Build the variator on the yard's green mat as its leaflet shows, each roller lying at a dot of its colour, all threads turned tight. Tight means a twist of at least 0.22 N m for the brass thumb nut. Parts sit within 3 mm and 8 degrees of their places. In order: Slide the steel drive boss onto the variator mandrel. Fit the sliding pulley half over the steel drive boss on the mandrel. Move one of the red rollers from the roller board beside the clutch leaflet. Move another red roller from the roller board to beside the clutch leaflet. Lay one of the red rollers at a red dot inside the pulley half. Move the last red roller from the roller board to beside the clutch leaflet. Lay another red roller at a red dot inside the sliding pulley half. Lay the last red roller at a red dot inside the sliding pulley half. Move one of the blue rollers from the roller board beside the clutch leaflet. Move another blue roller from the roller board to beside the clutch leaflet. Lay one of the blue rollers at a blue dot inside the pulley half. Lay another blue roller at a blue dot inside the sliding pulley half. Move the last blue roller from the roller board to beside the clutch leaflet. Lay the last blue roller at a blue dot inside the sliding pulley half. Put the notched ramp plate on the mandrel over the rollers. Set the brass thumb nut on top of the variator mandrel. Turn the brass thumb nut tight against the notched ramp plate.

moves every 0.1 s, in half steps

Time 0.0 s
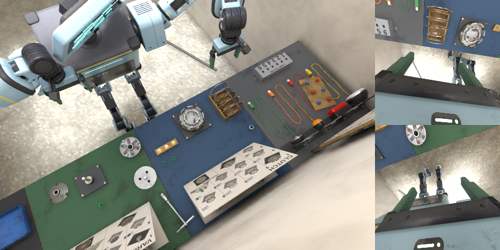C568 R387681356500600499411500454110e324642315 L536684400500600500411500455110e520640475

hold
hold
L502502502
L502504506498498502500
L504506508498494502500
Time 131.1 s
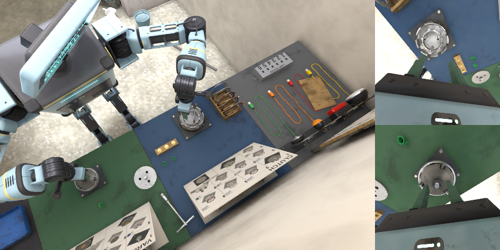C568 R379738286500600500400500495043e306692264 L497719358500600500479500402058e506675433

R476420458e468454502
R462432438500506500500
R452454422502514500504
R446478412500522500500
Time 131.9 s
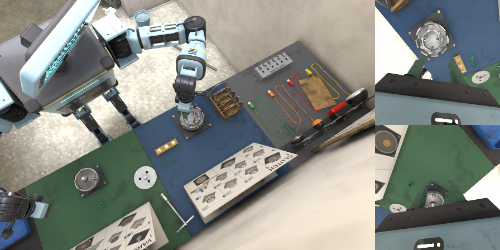C568 R358723252501600501402501520052e285684270 L497719358500600500479500402058e506676433

R442502408498526502503
R442500408498526500500
R444500408498526500500e492490504
R444502408500526500500
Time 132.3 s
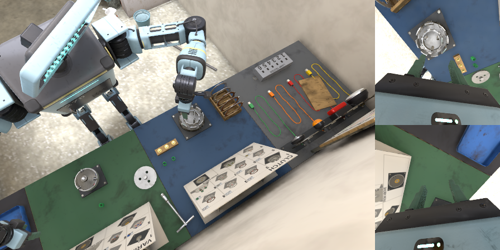C568 R346723232500600500408500539055e282683272 L497719358500600500479500402058e506676433

R444504408500526500504
R446520412498524502500
R450538418498520502500
R458562430498512502500
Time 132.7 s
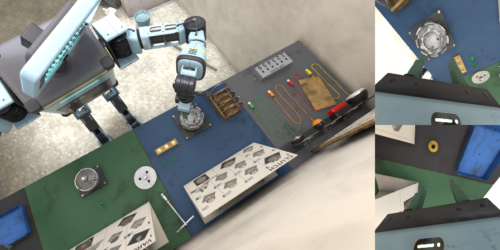C568 R334727212500600501416500555059e285683270 L497719358500600500479500402058e506676433

R466582442498506500500
R474588454
R478582464
R486562476
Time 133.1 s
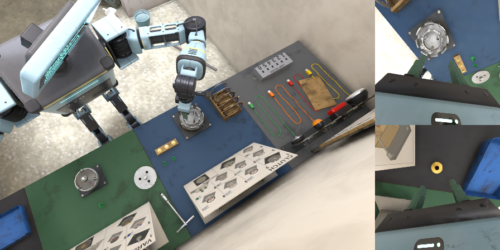C568 R327745201501600501418500557059e290689268 L497719358500600500479500402058e506676433

R494538484
R498518492
hold
hold
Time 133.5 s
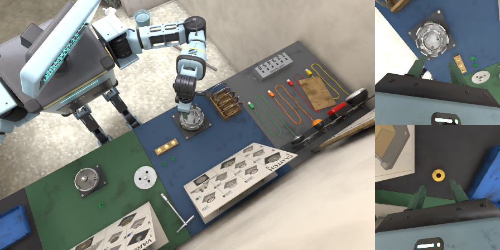C568 R326750199501600500418500557059e292691268 L497719358500600500479500402058e506676433

hold
hold
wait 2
R490512494500500502500
R480524488
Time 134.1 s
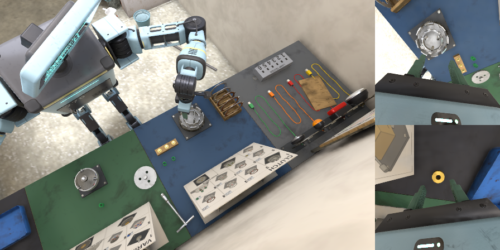C568 R325752198500600500418500557059e292691268 L497719358500600500479500402058e506676433

R482528488
R490526494
R496524498
R498524500
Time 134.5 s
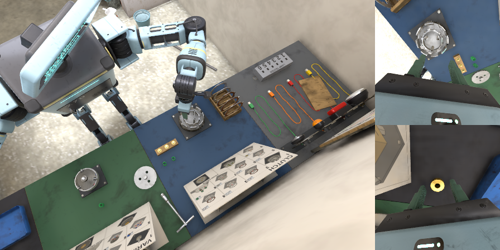C568 R323758197500600500418500557059e293693267 L497719358500600500479500402058e506676433

R500520500
R502516500
hold
R500502500
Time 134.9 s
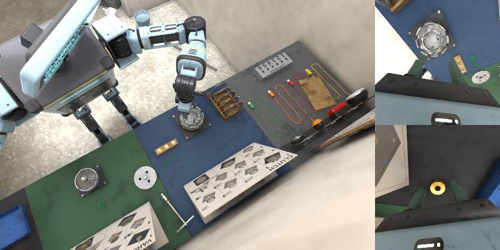C568 R323760197500600500418500557059e294694267 L497719358500600500479500402058e506676433

R500500500500500500460
R500500500500500500460
R500500500500500500460
R500500500500500500462
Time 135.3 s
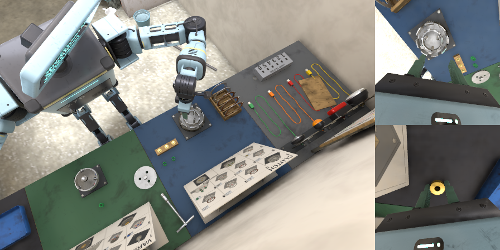C568 R323761197500600500418500557033e294694267 L497719358500600500479500402058e506676433

hold
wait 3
R500476500
R500446500
R504420504
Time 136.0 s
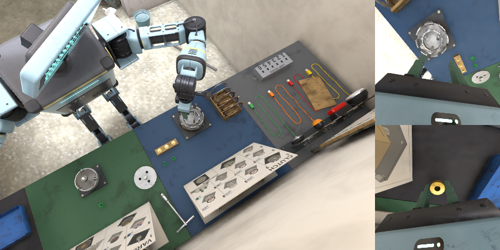C568 R323753197500600500418500557033e293692267 L497719358500600500479500402058e506676433

R508406510
R514400520
R522402530500498500500
R532414544502486500500e480466508
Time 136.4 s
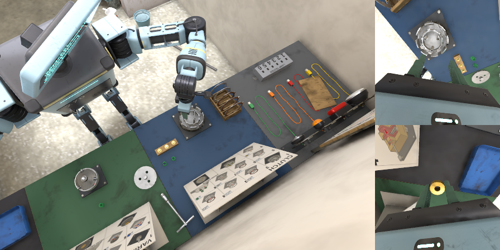C568 R327731203500600499417500555033e289685269 L497719358500600500479500402058e506676433

R542428558502472500500e480472508
R552454570502454500500
R558478578502440498500
R560492582502432498500
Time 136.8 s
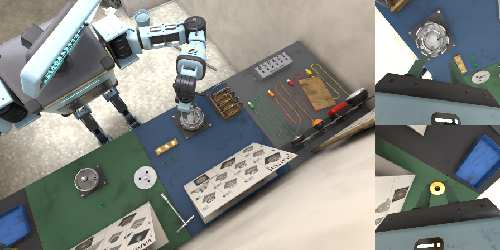C568 R338722219500600499402500521033e284682271 L497719358500600500479500402058e506676433

R562498588502426500500
R562500588502424500500
R564502588502426498500
R564502586502426498500
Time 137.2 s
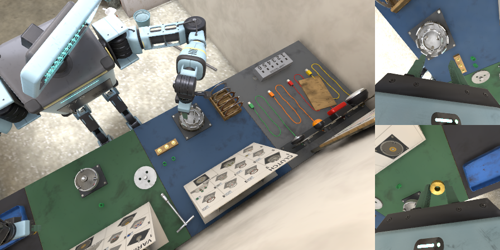C568 R351722238500600499406500465033e283682271 L497719358500600500479500402058e506676433

R564502588502424500500
R564500588502426500500
R564500588502426500500e538498482
R562502586502428500500
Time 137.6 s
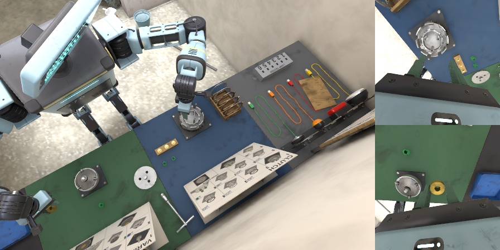C568 R365722258500600499440499420033e289683268 L497719358500600500479500402058e506676433

R564504588502430498500
R562514586502440500500
R558528582502450500500
R552542574500466500500
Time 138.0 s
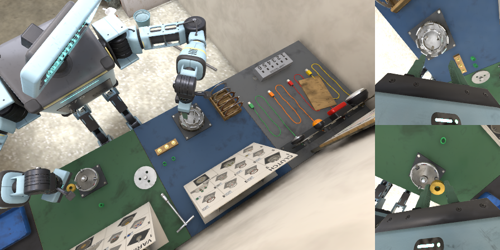C568 R378727276500600500480500402033e302686264 L497719358500600500479500402058e506676433

R546550564500482500500
R532542546e538518494
R520530530e524512498
R510516514500500498500e510506500
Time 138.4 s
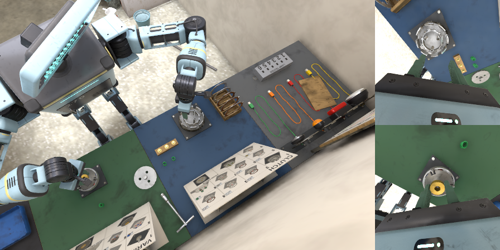C568 R384735285500600500484500401033e311690262 L497719358500600500479500402058e506675433

R502506504
hold
hold
hold
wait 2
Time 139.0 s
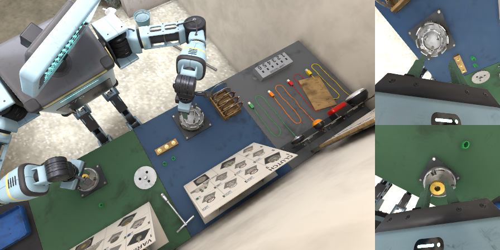C568 R384735285500600500484500401033e312690262 L497719358500600500479500402058e506675433

R494502500500488500500
R486506502500474500500
R480508502500468500500
R478508502500466502500
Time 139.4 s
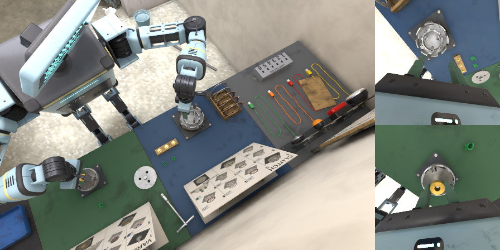C568 R381737286500600500504500400033e309691263 L497719358500600500479500402058e506675433

R482506500500472502500
R488506500502480500500
R494506500
R498508500500498500500
